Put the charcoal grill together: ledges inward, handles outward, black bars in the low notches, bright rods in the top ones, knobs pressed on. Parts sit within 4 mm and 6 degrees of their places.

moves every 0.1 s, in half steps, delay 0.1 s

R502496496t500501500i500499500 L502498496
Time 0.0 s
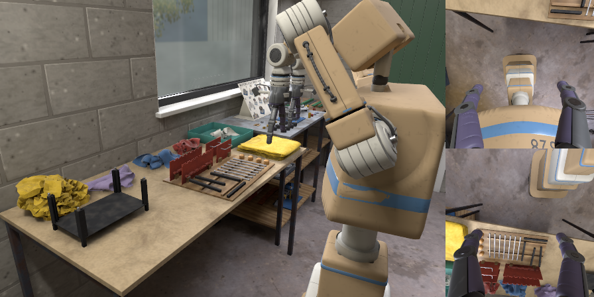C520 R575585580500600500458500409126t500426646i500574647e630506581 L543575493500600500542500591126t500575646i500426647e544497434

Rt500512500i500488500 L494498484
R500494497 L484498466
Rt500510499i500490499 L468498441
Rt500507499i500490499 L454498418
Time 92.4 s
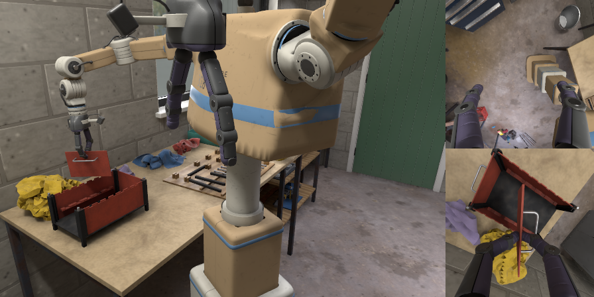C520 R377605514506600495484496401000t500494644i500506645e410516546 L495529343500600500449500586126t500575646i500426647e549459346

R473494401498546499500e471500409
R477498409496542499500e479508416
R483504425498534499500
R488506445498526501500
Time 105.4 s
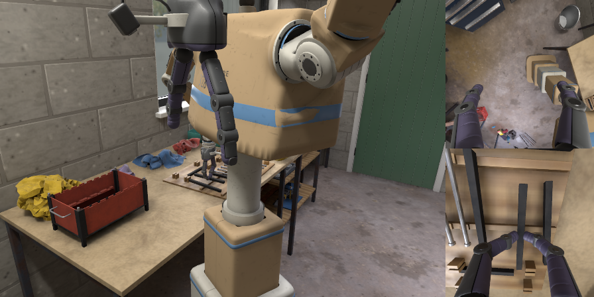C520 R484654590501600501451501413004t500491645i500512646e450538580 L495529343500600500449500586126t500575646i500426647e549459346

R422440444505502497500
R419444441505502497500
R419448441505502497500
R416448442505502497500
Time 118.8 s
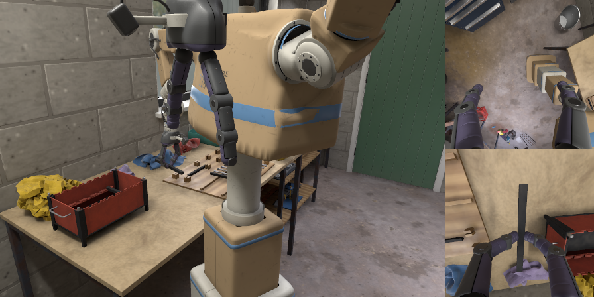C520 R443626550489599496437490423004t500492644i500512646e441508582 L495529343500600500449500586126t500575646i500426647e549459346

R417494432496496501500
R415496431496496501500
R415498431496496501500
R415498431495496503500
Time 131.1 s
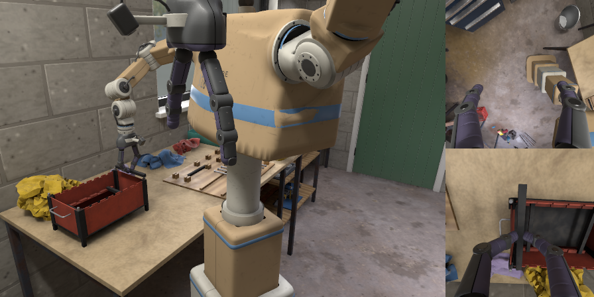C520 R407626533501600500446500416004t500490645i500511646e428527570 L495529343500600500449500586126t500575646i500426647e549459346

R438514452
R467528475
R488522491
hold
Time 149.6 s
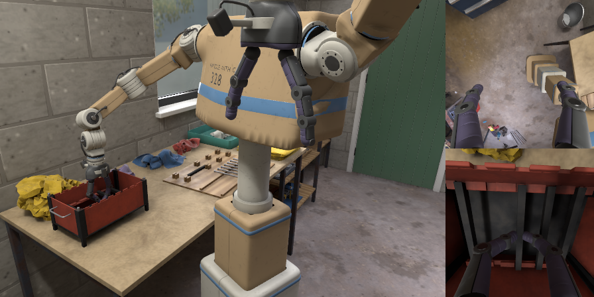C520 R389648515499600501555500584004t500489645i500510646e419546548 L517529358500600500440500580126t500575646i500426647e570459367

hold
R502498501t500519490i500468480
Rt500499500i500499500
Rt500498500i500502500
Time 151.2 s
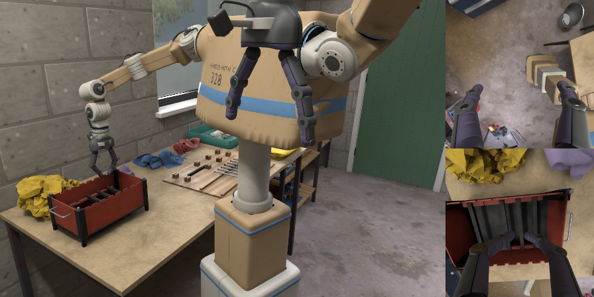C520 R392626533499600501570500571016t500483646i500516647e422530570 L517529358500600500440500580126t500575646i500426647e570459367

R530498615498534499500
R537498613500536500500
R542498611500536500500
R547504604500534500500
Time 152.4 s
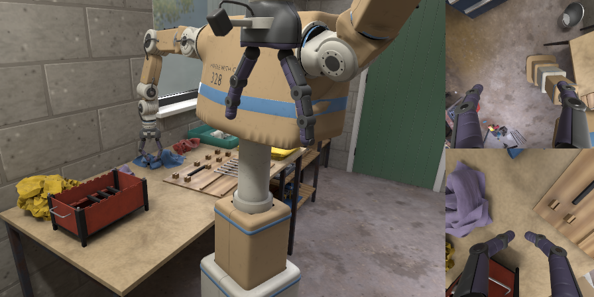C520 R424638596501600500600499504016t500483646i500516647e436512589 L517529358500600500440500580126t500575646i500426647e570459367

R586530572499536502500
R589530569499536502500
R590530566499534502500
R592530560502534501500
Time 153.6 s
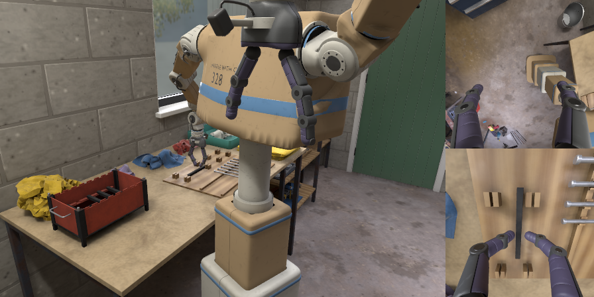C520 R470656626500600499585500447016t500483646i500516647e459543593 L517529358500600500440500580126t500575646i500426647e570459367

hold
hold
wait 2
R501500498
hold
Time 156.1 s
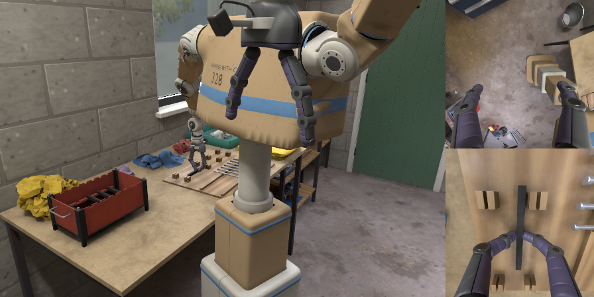C520 R469663626500600500585500448005t500489645i500511646e465550590 L517529358500600500440500580126t500575646i500426647e570459367

R493446497500498500500t500536473i500451457e442454510
R465434484500488500500t500535474e419436505
R434434470500478500500t500535475
R414446456498472499500t500534476i500450457
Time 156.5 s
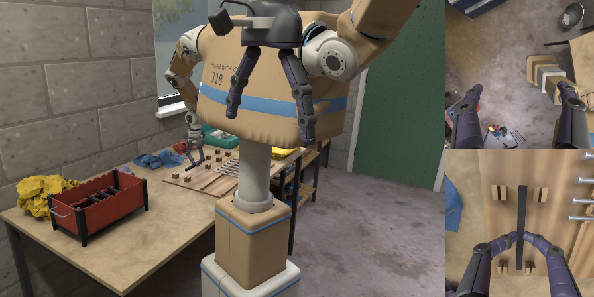C520 R463652623500600501589500454004t500491644i500512646e450538591 L517529358500600500440500580126t500575646i500426647e570459367

R402454449498468499500
R400458443498468499500
R405458441500468500500
R410458439500468500500
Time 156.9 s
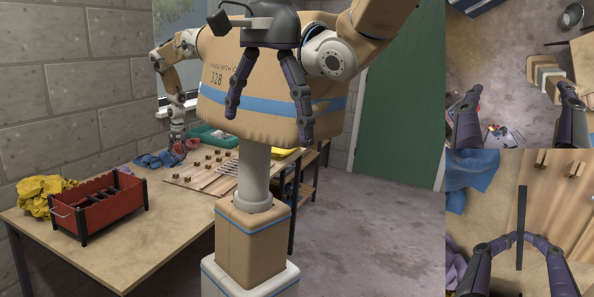C520 R442644612500600501597500476004t500491644i500512646e438521590 L516529358500600500440500580126t500575646i500426647e570459367

R413458436498468499500
R413456431498466499500
R414456428500466500500
R420458424500468500500
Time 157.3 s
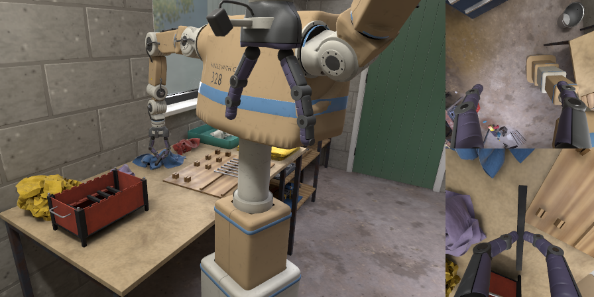C520 R424635598500600500600500499004t500491644i500512646e436510590 L517529358500600500440500580126t500575646i500426647e570459367

R424458421500468500500
R432458417500468500500
R433460414500468500500
R439470409500468500500
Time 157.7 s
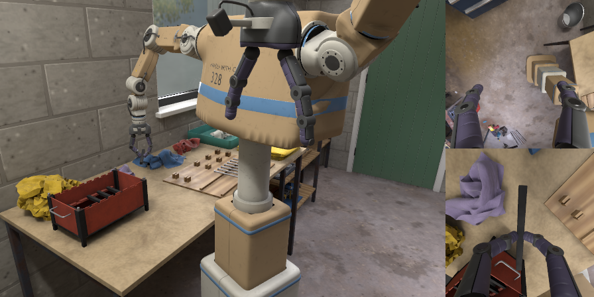C520 R408628581500600501597500522004t500491644i500512646e435509589 L517529358500600500440500580126t500575646i500426647e570459367

R440480401500468500500
R445490399500468500500
R448496396500468500500
R456496393500468500500
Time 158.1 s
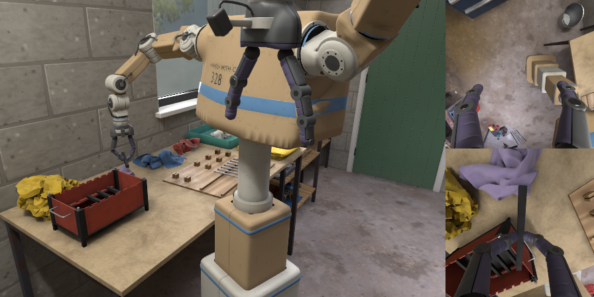C520 R396626559500600500589500545004t500491644i500512646e429520583 L516529358500600500440500580126t500575646i500426647e570459367

R461496390500468500500
R467496388500468500500
R470496385500468500500
R476498385500468500500
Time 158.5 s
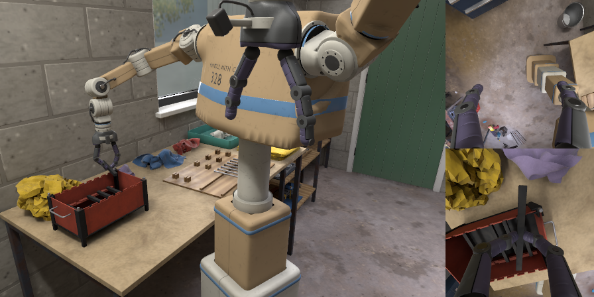C520 R388625537500600500577499564004t500491644i500512646e421531569 L517529358500600500440500580126t500575646i500426647e570459367

R481498383500468500500i500450456
R486496383499468502500e461518401
R487498390499470502500e467504403
R492512417499478502500e478506418
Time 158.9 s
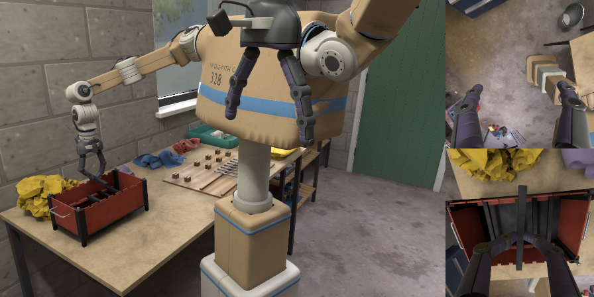C520 R383626512500600500560500580004t500491644i500512646e414535550 L517529358500600500440500580126t500575646i500426647e570459367

R497526452501486503500
R501522481
R501508496500498500500
hold
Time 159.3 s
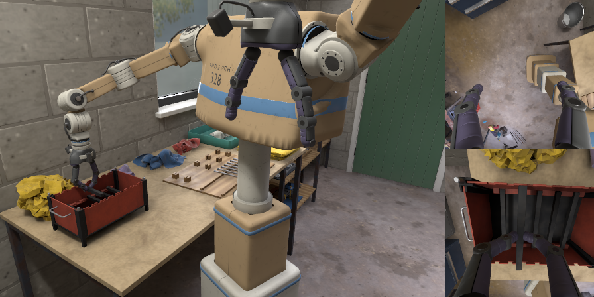C520 R383630506500600501555499584004t500491644i500512646e413537542 L517529358500600500440500580126t500575646i500426647e571459367

hold
hold
hold
R504496501
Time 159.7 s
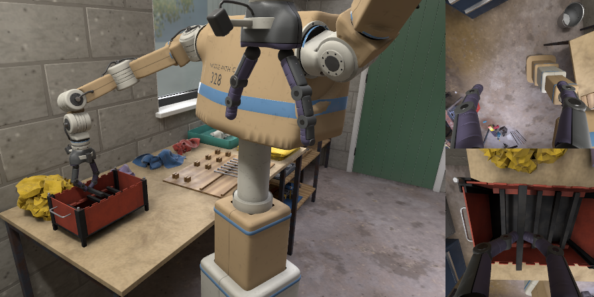C520 R383630506500600501555499584004t500491644i500512646e413537542 L517529358500600500440500580126t500575646i500426647e571459367

R506494502
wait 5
Rt500534477i500450455
hold
hold
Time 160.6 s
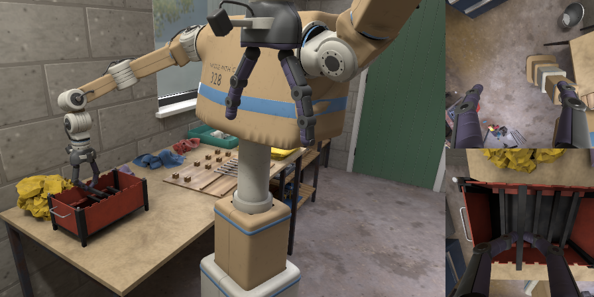C520 R383630506500600501555499583004t500491644i500512646e413537543 L517529358500600500440500580126t500575646i500426647e571459367

R502516501
R502536501499500502500
R504552500
R503556497
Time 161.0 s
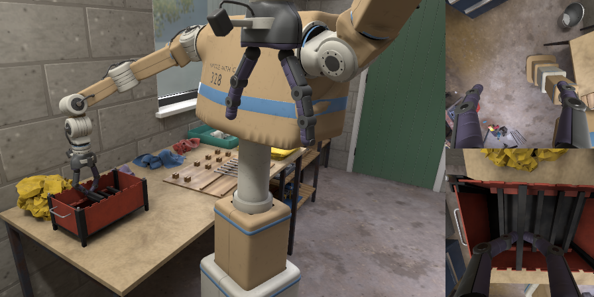C520 R383637506500600500555500584004t500491644i500511646e414540540 L517529358500600500440500580126t500575646i500426647e571459367

R503552499
R504542501499500502500
R502528501
R504518501
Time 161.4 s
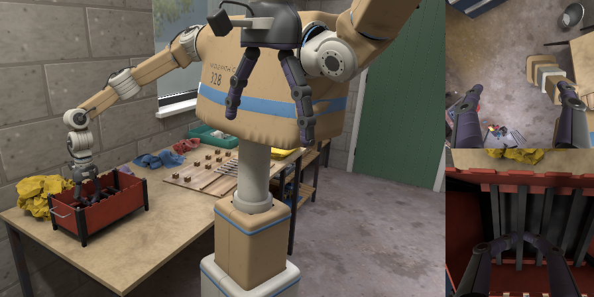C520 R383647506499600500555500583004t500491644i500511646e416545535 L517529358500600500440500580126t500575646i500426647e571459367

R504508501
hold
hold
R502498501t500526485i500458469
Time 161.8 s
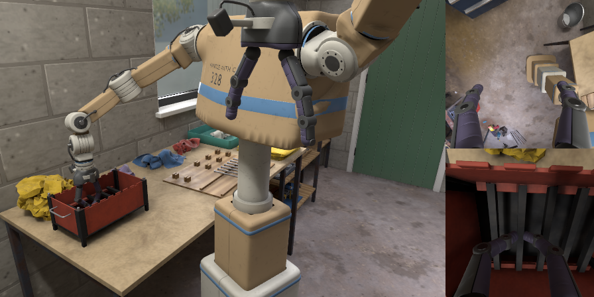C520 R383649506499600500555500584004t500491644i500511646e417546534 L517529358500600500440500580126t500575646i500426647e571459367

R502498501t500510496i500483493
Rt500499500i500501500
Rt500497500i500503500
R504496501t500498499
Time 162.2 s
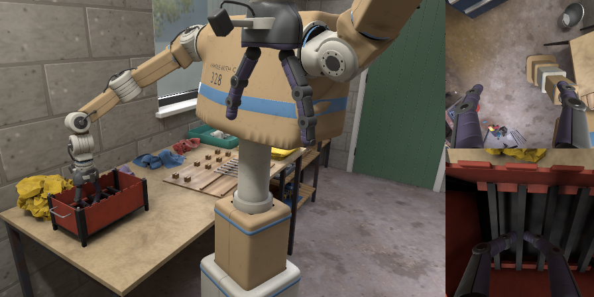C520 R383649506499600500555500584009t500488645i500514646e417546534 L517529358500600500440500580126t500575646i500426647e570459367

R504494501
R504488501
R502480501
R501470503
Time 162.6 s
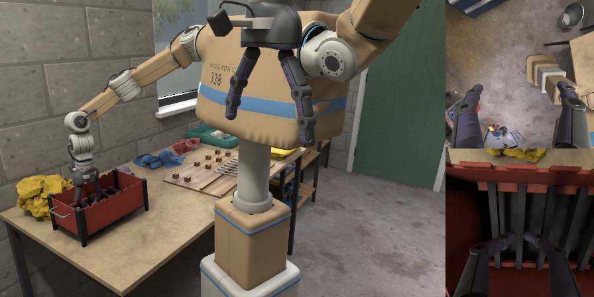C520 R383647506499600500555501584011t500487644i500515646e416545535 L517529358500600500440500580126t500575646i500426647e570459367

R503462503t500499500i500501500
R504446501t500498501
R504434501t500497501i500502500
R502426501t500498501
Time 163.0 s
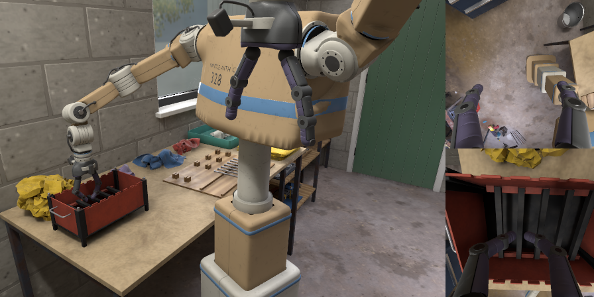C520 R383637506499600500555501584014t500485645i500515646e415540541 L517529358500600500440500580126t500575646i500426647e571459367

R504426501
R502438501t500499501
R504454501
R504474501
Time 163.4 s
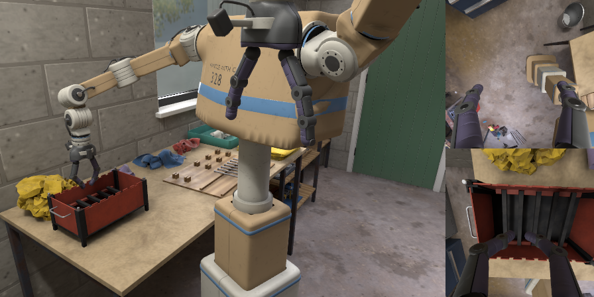C520 R383625506499600500555501583017t500483646i500517646e413535545 L517529358500600500440500580126t500575646i500426647e570459367

R504488500
hold
hold
B501500499
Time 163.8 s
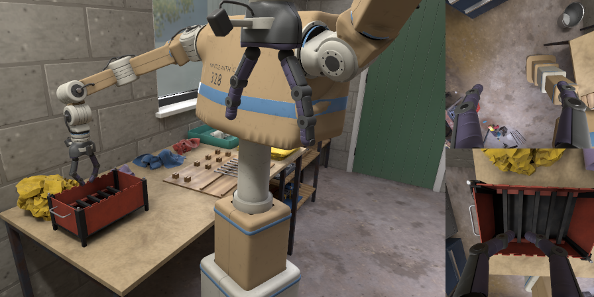C520 R383624506499600500555501583017t500483646i500517646e413534545 L517529358500600500440500580126t500575646i500426647e570459367

B506503489
B515507472
B523511456
B526512450
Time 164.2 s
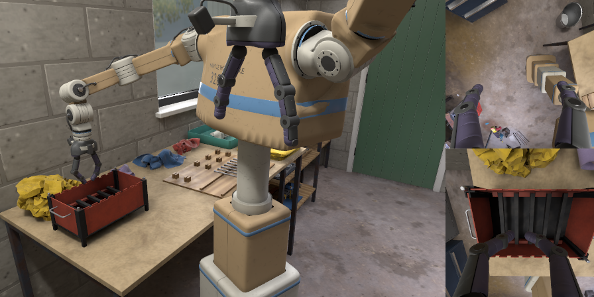C520 R383624511499600500561501579017t500483646i500517646e415534547 L506529354500600500445500584126t500575646i500426647e559459359

B524511455
B516507470
hold
hold
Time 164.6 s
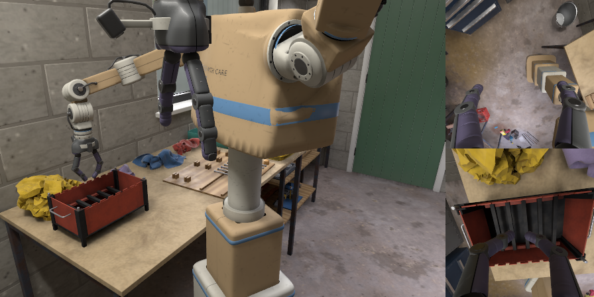C520 R382624516499600500568500574017t500483646i500517646e418534552 L490530348501600500453500588126t500575646i500426647e546459350

hold
hold
hold
hold
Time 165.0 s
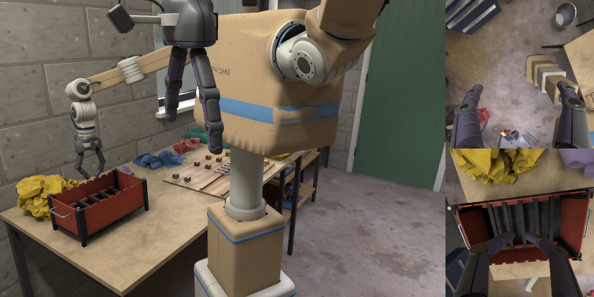C520 R382624517499600500568501574017t500483646i500517646e418534551 L491529350500600500453500588126t500575646i500426647e545459350

hold
hold
hold
hold
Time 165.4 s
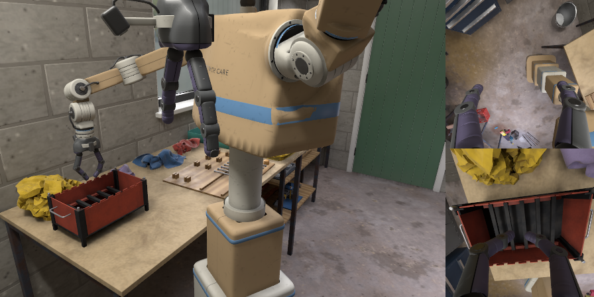C520 R382624517499600500567501574017t500483646i500517646e418534551 L491529350500600500453500588126t500575646i500426647e546459350

R511498525500512500500t500502500i500498501e504492517
R521500552500526500500t500507497i500491497e513486544
R533500583500542500500t500502500i500498500
R544500600500552500500
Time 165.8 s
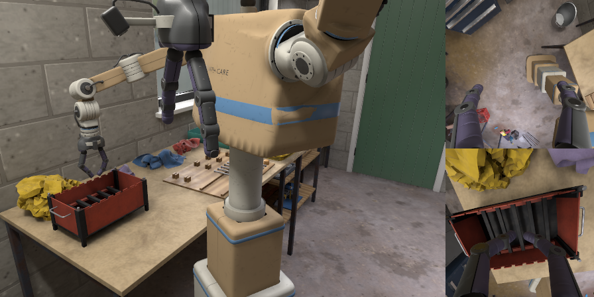C520 R386624526499600500579500561007t500487645i500512645e421532560 L491530349500600500453500588126t500575646i500426647e546459350

R550500609500558500500
R554502610500558500500t500499500
R557502605498558500500
R563502604498558500500
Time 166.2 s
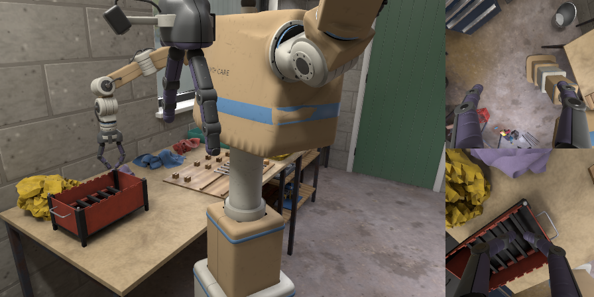C520 R396625549499600501597501524012t500485646i500514646e432527577 L491529350500600500453500588126t500575646i500426647e546459350

R566504599500556500500
R571506595500556500500
R577512589500558500500
R579516587500558500500
